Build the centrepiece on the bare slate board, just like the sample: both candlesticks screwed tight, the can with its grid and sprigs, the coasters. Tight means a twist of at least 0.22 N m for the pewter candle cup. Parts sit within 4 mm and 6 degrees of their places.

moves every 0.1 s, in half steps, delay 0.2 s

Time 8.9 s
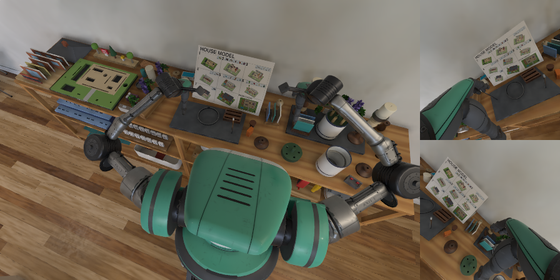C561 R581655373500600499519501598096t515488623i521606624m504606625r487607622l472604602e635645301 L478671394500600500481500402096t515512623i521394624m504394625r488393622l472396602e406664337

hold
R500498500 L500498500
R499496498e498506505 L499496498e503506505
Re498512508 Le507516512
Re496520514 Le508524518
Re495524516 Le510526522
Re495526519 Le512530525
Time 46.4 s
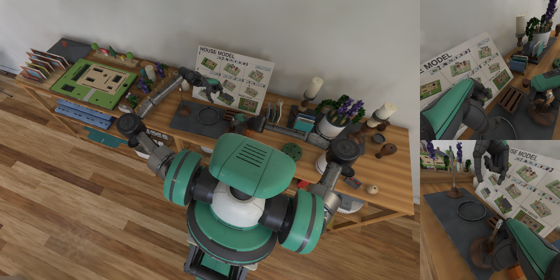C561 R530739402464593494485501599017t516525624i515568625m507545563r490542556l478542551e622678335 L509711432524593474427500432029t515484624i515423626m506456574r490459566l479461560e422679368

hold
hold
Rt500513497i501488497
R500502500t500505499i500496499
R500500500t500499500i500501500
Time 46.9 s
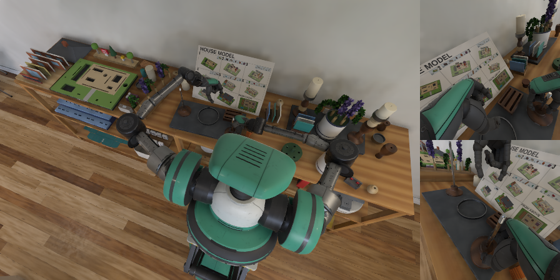C561 R530741402464593494485500599017t516524624i516568625m507545563r490542556l478542551e622680335 L509711432524593474427500432029t515484624i515423626m506456574r490459566l479461560e422679368

R502498499t500499500i500501500
R504490500t500498500i500502500
R511480499t500498500i500502500
R526466497t500495500i500505500m500499502r500499501l500499501
R544456493t499495500i500506500m500499505r501497503l501498504
R567458485t499496500m500500506r500498506l500499503e544476457
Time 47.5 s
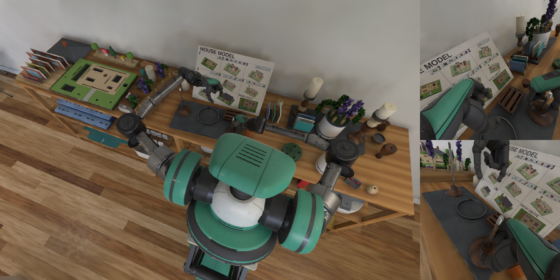C561 R531739402464593494485501599021t516522624i515571625m507545563r490542556l478542551e623679334 L509711432524593474427500432029t515484624i515423626m506456574r490459566l479461560e422679368

R586468477m500500506l501498505e557478438
R600478469m500500506r500500503l500500503e564486422
R607484465m500499505r500500502l500500503e560494418
R608488464r500500502l500500502
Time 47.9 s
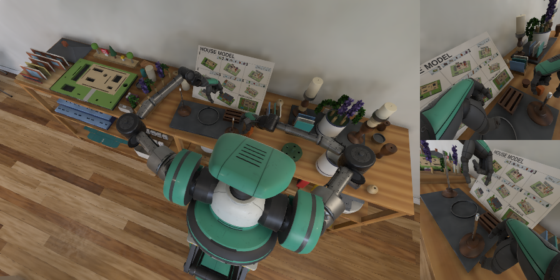C561 R544732399464593494485500599028t515517624i515577625m507545569r490540561l478540555e632674325 L509711432524593474427500432029t515484624i515423626m506456574r490459566l479461560e422679368

R608488464r500500502
R608486464499498498500r500500502
R608486464m500500501r500500502l501500501
R608486464e524502413
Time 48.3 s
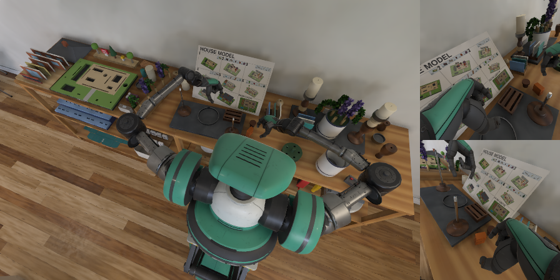C561 R566729392464593495485500599028t515517624i515577625m507544574r490540564l478540558e644674307 L509711432524593474427500432029t515484624i515423626m506456574r490459566l479461560e422679368

R608488464
R600488466l500499501
R589490470
R566492479
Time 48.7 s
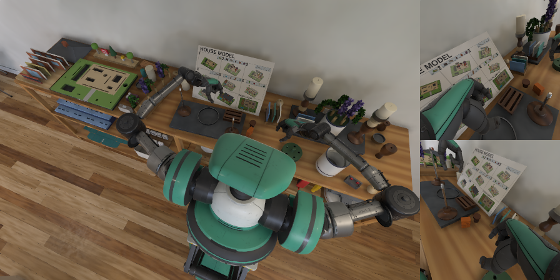C561 R589726384464593494485500599028t515517624i515577625m506544574r490540566l479540559e650676288 L509711432524593474427500432029t515484624i515423626m506456574r490459566l479461560e422679368

R543496487
R519498494
hold
hold
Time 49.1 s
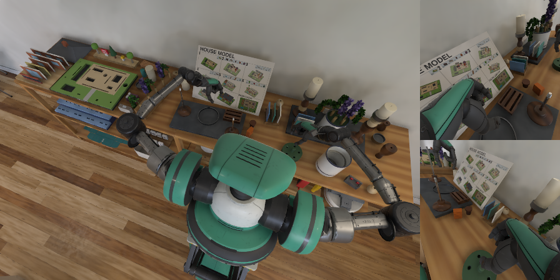C561 R604724379464593494485500599028t515517624i515577625m506544574r490540566l478539560e651678278 L509711432524593474427500432029t515484624i515423626m506456574r490459566l479461560e422679368

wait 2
Ri500501500
Rt500497501i501505501m499500504
Rt500488501i503513501m499505522
Rt500479500i505522500m498528543
Rt500476498i506522498m499552543
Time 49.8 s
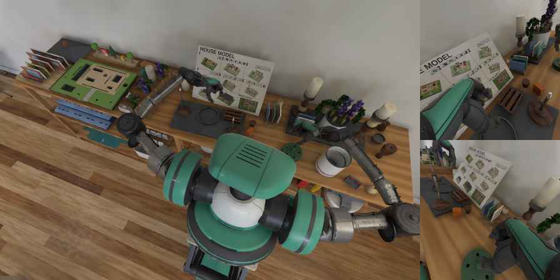C561 R604724379464593494484501599030t515516624i515578626m506543575r490540566l478539560e651678277 L509711432524593474427500432029t515484624i515423626m506456574r490459566l479461560e422679368

Rt500482498i506513499m500551527
Ri504507498m503535507
Rm502518500
Rm501509500
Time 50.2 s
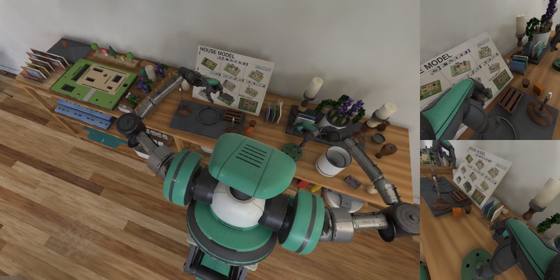C561 R604724379464593494484501599090t515491624i522603625m504589625r490540566l478539560e651678277 L509711432524593474427500432029t515484624i515423626m506456574r490459566l479461560e422679368

Ri500501500
hold
hold
hold
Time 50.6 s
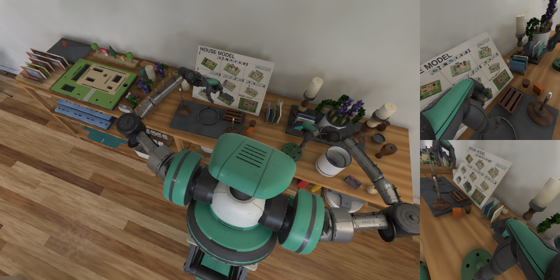C561 R604724379464593494484501599096t515488623i524606624m506607625r490540566l478539560e651678277 L509711432524593474427500432029t515484624i515423626m506456574r490459566l479461560e422679368

hold
R511494491t500510501i500492501m500494500
R526488481t500516501i500486501m500489500
R548478466500502500500t500516501i500486501m500488500
R566470454500504500500t500506500i500490500m500488500
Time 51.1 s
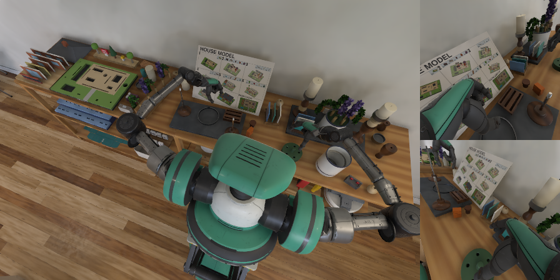C561 R605724378464593494484501599096t515490623i524604625m506606625r490540566l478539560e651678277 L509711432524593474427500432029t515484624i515423626m506456574r490459566l479461560e422679368

R580462443500506500500t500504500i500495500m500495500
R589460438i500497500m500495500
R592460435498504501500t500505500i500499500m500499500
R590460436498504501500t500509500i500497500m500497500r500501499l501500498
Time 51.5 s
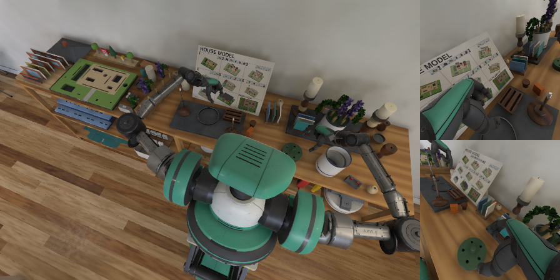C561 R618718370464593495487500599071t515504624i524588625m506591625r490540566l478539560e650679265 L509711432524593474427500432029t515484624i515423626m506456574r490459566l479461560e422679368

R591460437500506500500t499500500i500499500r500501500l501500500
R591462437t500497500m500498500r500500501
R594476438499504498500i500501500r500500501l500500501e490510469
R594492442499506498500t500498500e492510474
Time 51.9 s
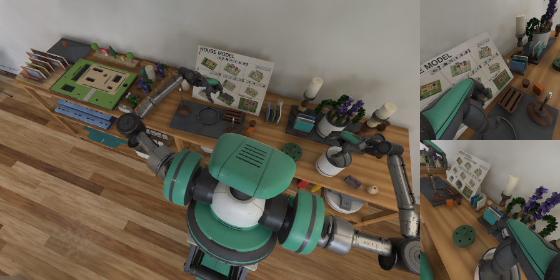C561 R636710356464593497491500600061t515511624i524586625m506589625r490541565l479539559e647680252 L509711432524593474427500432029t515484624i515423626m506456574r490459566l479461560e422679368

R596514446498506501500e494510481
R595528449500504500500e497504486
R595542449500504500500e499504494
R596544450499506498500e502502499
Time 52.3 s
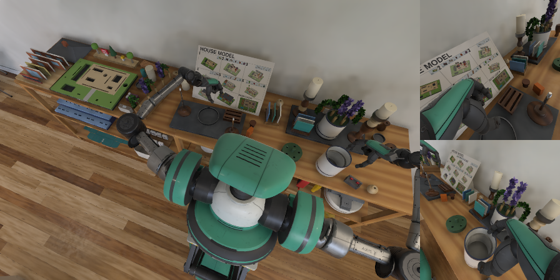C561 R656708344464593498495500600066t515506624i524587625m506588625r490540566l479539560e644681246 L509711432524593474427500432029t515484624i515423626m506456574r490459566l479461560e422679368

R597546452499506498500e504500507
R597546452499504498500e507498517
R594548451500504500500e509496525
R586548454500506500500e512498530
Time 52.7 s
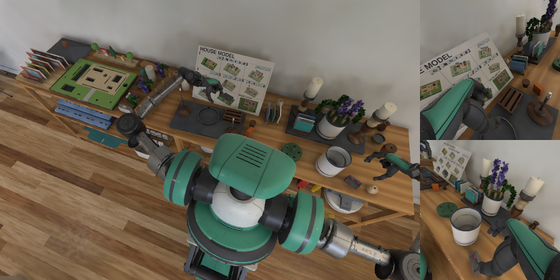C561 R676717333464593500498500600066t515506624i524587625m506588625r490540566l479539560e644682246 L509711432524593474427500432029t515484624i515423626m506456574r490459566l479461560e422679368

R568550462
R546550472
R522540485499502498500
R506528494
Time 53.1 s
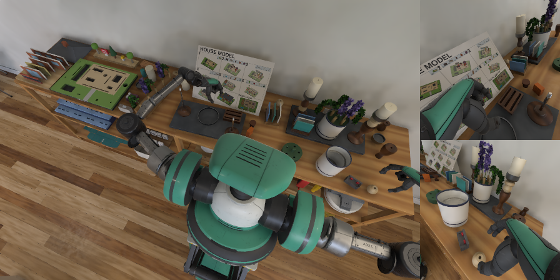C561 R694727324463593501501500600066t515506624i524587625m506588625r490540566l479539560e646681251 L509711432524593474427500432029t515484624i515423626m506456574r490459566l479461560e422679368

R499514498
hold
hold
hold
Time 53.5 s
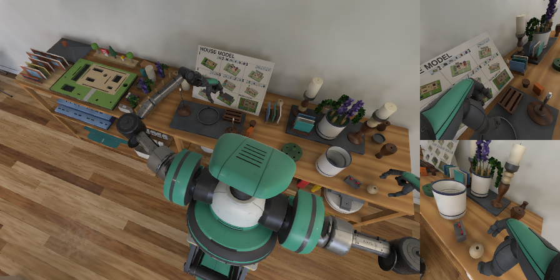C561 R697734322464593501502500600066t515506624i524587625m506588625r490540566l479539560e647682253 L509711432524593474427500432029t515484624i515423626m506456574r490459566l479461560e422679368

R496508500
R490520503
R485536502
R481546504
R480550502
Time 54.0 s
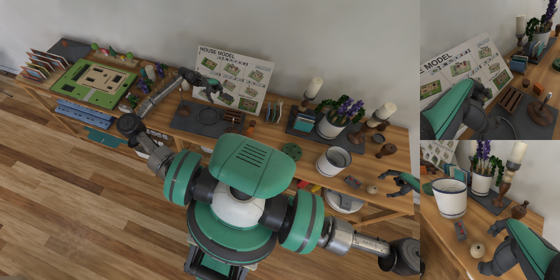C561 R696736322464593500502500600066t515506624i524587625m506588625r490540566l479539560e647682252 L509711432524593474427500432029t515484624i515423626m506456574r490459566l479461560e422679368

R482544501
R487532498
R491520500
R496510500
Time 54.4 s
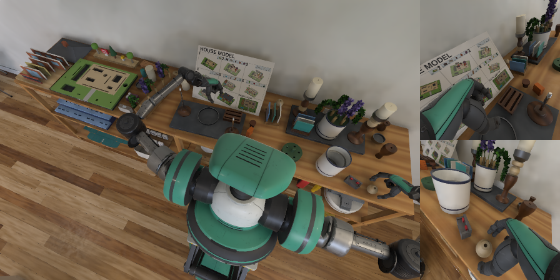C561 R692745322464593500502500600066t515506624i524587625m506588625r490540566l479539560e646682251 L509711432524593474427500432029t515484624i515423626m506456574r490459566l479461560e422679368

hold
hold
hold
Rt500506500i500495500m500495500
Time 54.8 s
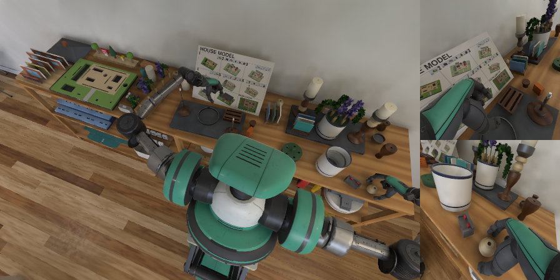C561 R691748322464593501502500600066t515506624i524587625m506588625r490540566l479539560e646683250 L509711432524593474427500432029t515484624i515423626m506456574r490459566l479461560e422679368

hold
Rm500495500
Rt500504500i500495500m500495500
Rt500504500i500495500m500495500
Rt500504500i500495500m500495500
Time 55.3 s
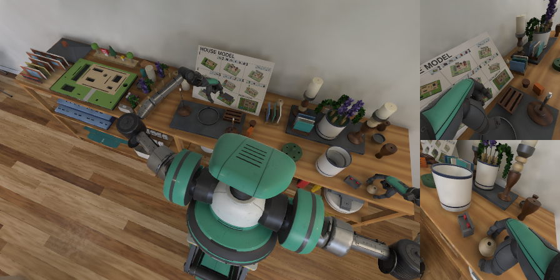C561 R691748322464593501502500600055t515512624i524582625m506583625r490540566l479539560e646683250 L509711432524593474427500432029t515484624i515423626m506456574r490459566l479461560e422679368

Rt500504500i500495500m500495500
Rt500504500i500495500m500495500
Rt500504500i500495500m500495500
Rt500504500i500495500m500495500
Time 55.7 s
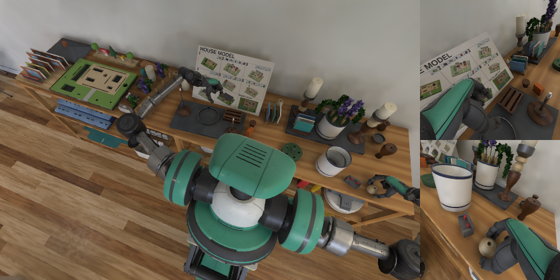C561 R691748322464593501502500600044t515516624i524576626m506576625r490540566l479539560e646683250 L509711432524593474427500432029t515484624i515423626m506456574r490459566l479461560e422679368

Rt500499500i500499500m500495500
Rm500495500
Rt500506499i500497499m500498499r500500499l500500499
Rt501513498i499494499m500498498r500500497l500500498
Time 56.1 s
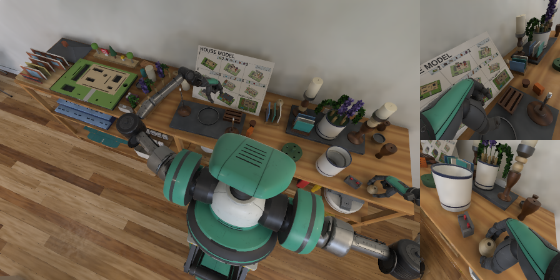C561 R691748322464593501502500600040t515517624i524572626m506571626r490540566l479539560e646683250 L509711432524593474427500432029t515484624i515423626m506456574r490459566l479461560e422679368

Rt500511499i500495499m500499499l501500497
Rm500497499r500500497
R500494500t500510499i499494499m500496499r500500497l501501497
R500486500m500495499r500500497
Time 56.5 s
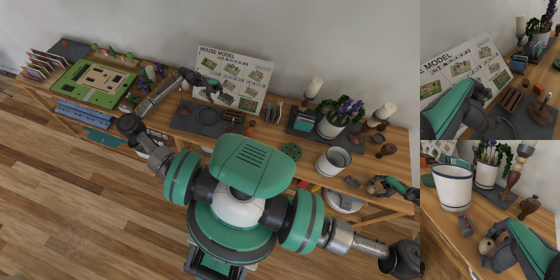C561 R691748322464593501502500600037t515519624i524572625m506572625r490540564l479539557e646683250 L509711432524593474427500432029t515484624i515423626m506456574r490459566l479461560e422679368

R495470503t501510498r500500497l500500498
R485452506r500500497l500500498
R469436515t501511498l500500498
R452426525500498500500r500501497l500501498
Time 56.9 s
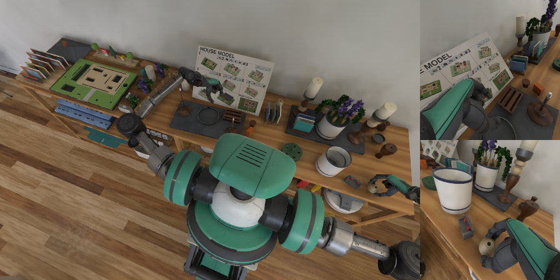C561 R690744323464593501502500600037t515519624i524571625m506571625r490540560l479539555e646682250 L509711432524593474427500432029t515484624i515423626m506456574r490459566l479461560e422679368

R438422533500496500500t502513498i499493499m500494498l500501498e488506475 Le499500498
R429424538t502514498
R424424541500496500500i499492498r500501499l500501499
R424426541
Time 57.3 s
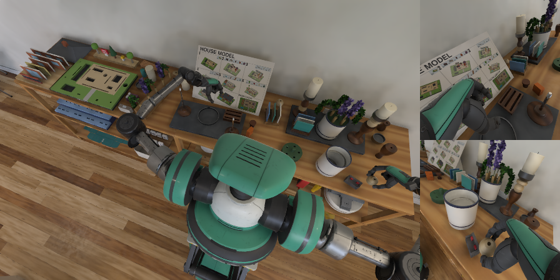C561 R680729328465593500501500600037t515519624i524571626m506571625r490541557l478541552e643682244 L509711432524593474427500432029t515484624i515423626m506456574r490459566l479461560e422679368

R422424541t501514497r499501499l500501499
R422424541501496502500
R422426541
R422428541501496502500
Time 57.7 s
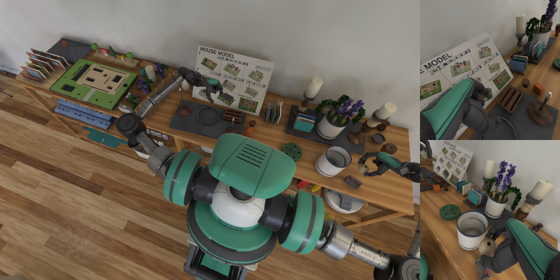C561 R664713337465594499499500600036t515519624i524571625m506571625r490542556l478542551e642682242 L509711432524593474427500432029t515484624i515423626m506456574r490459566l479461560e422679368

R420436541
R414450544500496500500
R410466548
R405482551501496502500
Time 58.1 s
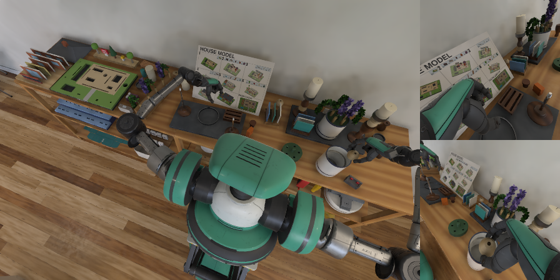C561 R647700346464593499497500600036t515519624i524571625m506571625r490542556l478542551e644680246 L509711432524593474427500432029t515484624i515423626m506456574r490459566l479461560e422679368

R401494553
R400500554500498500500
R400500554500496500500
R399498553e515484563
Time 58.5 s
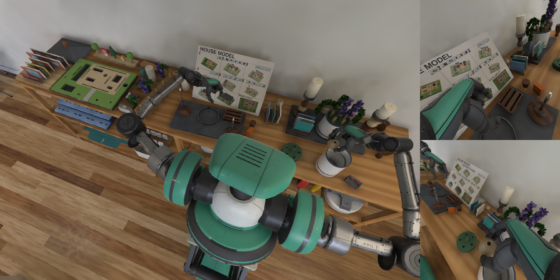C561 R627696357464593498494500600036t515520624i524571625m506571625r490542556l478542551e647679253 L509711432524593474427500432029t515484624i515423626m506456574r490459566l479461560e422679368

R399498553501498502500e512480567
R399498553503498501500e508478576
R400502554503496501500t500514498r500501500e506478579
R400500554
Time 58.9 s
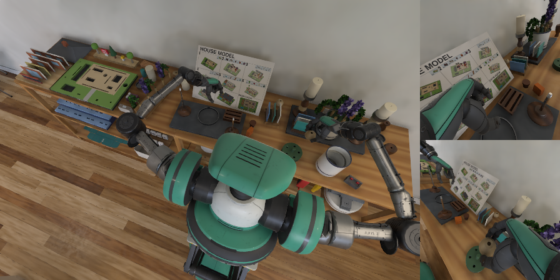C561 R606696368464593497492501600036t515520624i524571625m506571625r490542556l478542551e650675266 L509711432524593474427500432029t515484624i515423626m506456574r490459566l479461560e422678368

R400498554500498500500
R399498553500498500500
R399498553500496500500
R400498554e469474596
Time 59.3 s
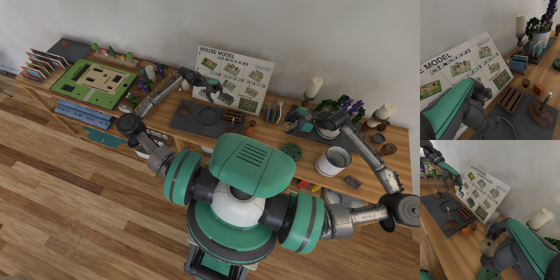C561 R585696380465593496490500599036t515519625i524571625m506571625r490543556l478542551e650671285 L509711432524593474427500432029t515484624i515423626m506456574r490459566l479461560e422679368

R400500554503498501500e459472594
R400500554503498501500e453474591
R403502552501498502500e448480587
R405502551501498502500
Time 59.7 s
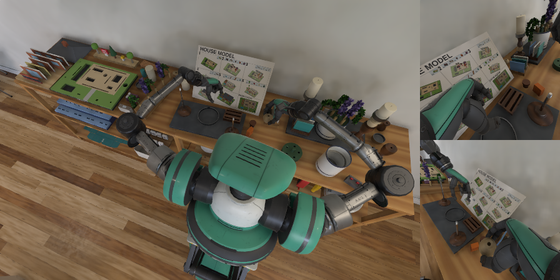C561 R564696391465594495487500599036t515519625i524571625m506571625r490543556l478542551e643665305 L509711432524593474427500432029t515484624i515423626m506456574r490459566l479461560e422678368

R417508544
R435518535502498499500
R460522523
R482520513
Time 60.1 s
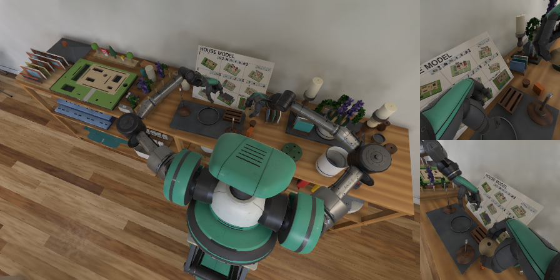C561 R545698401465593495486500599036t515519625i524571625m506571625r490543556l478542551e632662323 L509711432524593474427500432029t515484624i515423626m506456574r490459566l479461560e422679368

R496514505501500502500
R500508500
hold
hold
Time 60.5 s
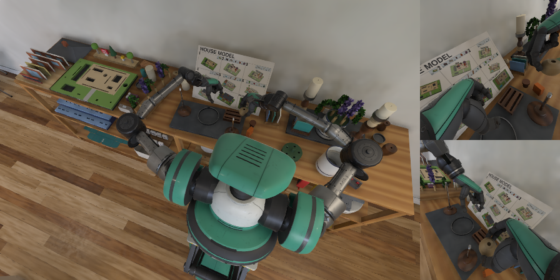C561 R541702404465593495485500599036t515519625i524571625m506571625r490543556l478542551e628663327 L509711432524593474427500432029t515484624i515423626m506456574r490459566l479461560e422679368

hold
R484502495499500503500
R465506495497500504500e485496513
R450514494497500504500e477496520
R450516494497500504500e473496522
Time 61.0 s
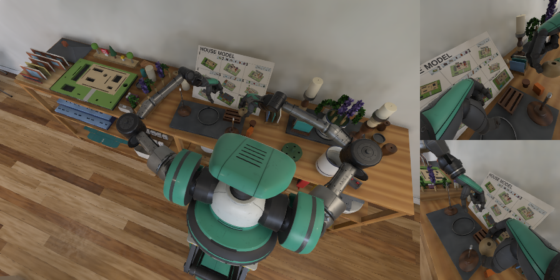C561 R539702403463593494485500599036t515519625i524571625m506571625r490543556l478542551e628664328 L509711432524593474427500432029t515484624i515423626m506456574r490459566l479461560e422679368

R464518493
R481516495
R494522497
R499528498
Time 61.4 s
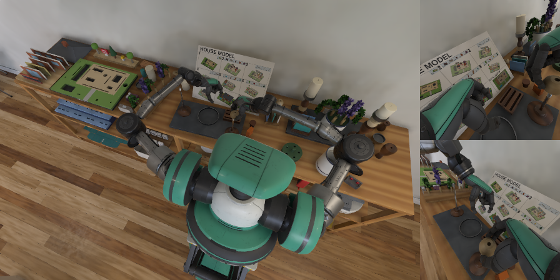C561 R530706402462592493485501599036t515519625i524571625m506571625r490543556l478542551e623663332 L509711432524593474427500432029t515484624i515423626m506456574r490459566l479461560e422679368

R500548500
R500568500
R500584500e501534506
R500586500e498536508
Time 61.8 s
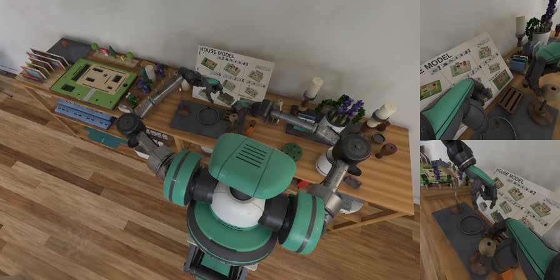C561 R530714402462592493485501599036t515519625i524571625m506571625r490543556l478542551e623666332 L509711432524593474427500432029t515484624i515423626m506456574r490459566l479461560e422679368

R500580500e500532504
R500566500
R500542500
R502522499
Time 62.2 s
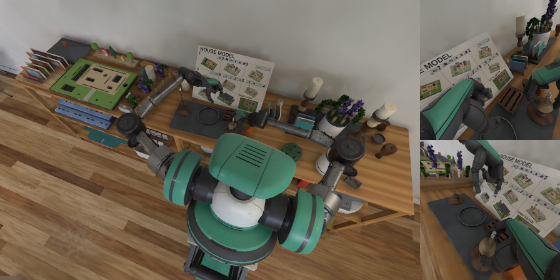C561 R530731402462592493485501599036t515519625i524571625m506571625r490543556l478542551e623674334 L509711432524593474427500432029t515484624i515423626m506456574r490459566l479461560e422679368

R502508499
hold
hold
R500500500t501511498i500495499m500496499
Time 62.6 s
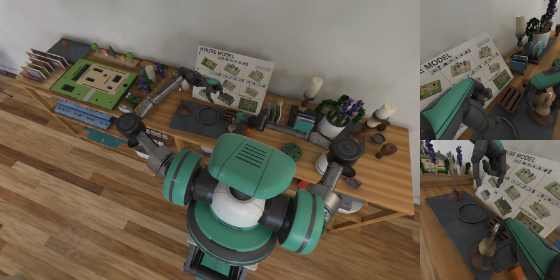C561 R530735402462592493485501599036t515519625i524571625m506571625r490543556l478542551e623677334 L509711432524593474427500432029t515484624i515423626m506456574r490459566l479461560e422679368

Rt500504500i500498500m500499500
R500498500t500499500i500501500m500501500
R502496499t500499500m500501500
R504490500t500498500i500502500m500502500
R509480500t500498500i500502500m500502500
R519464501500502500500t500495500i500506500m500506500r500499501l500499501
R530450499500504500500t500491500i500511500m500511500r500497503
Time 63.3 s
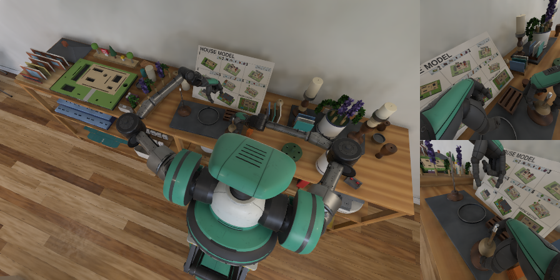C561 R530735402462592493485501599040t515517625i524573625m506573625r490543556l478542551e623676334 L509711432524593474427500432029t515484624i515423626m506456574r490459566l479461560e422679368

R547444494500508500500m500510500r500498506l501498505e532470468
R565448484500514500500i500506500r500500505l501499504e542470456
R582456474500520500500r500500504l501499506e552476441
R592464469500524500500m500501500e555484430
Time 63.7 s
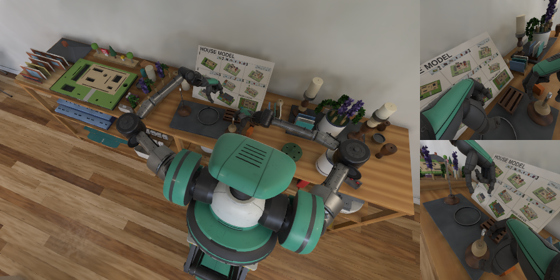C561 R537726402462592494488501599058t515510625i524583625m506583625r490540559l478540553e627672330 L509711432524593474427500432029t515484624i515423626m506456574r490459566l479461560e422679368

R598470466500528500500r500500502l500499504e552490425
R599470465499530498500r500500502l500500502e549490420
R598474463499528498500r500500502e543496418
R599472465499528498500r500500502e538500417
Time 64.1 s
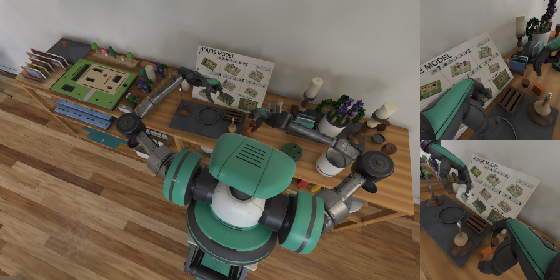C561 R555718396461592501505501600062t515508625i524585625m506585625r490540563l479539558e638668316 L509711432524593474427500432029t515484624i515423626m506456574r490459566l479461560e422679368

R599472465499530498500e534504414
R599470465499530498500e526502416
R598472463499528498500e523506414
R597474464499528498500e517508419
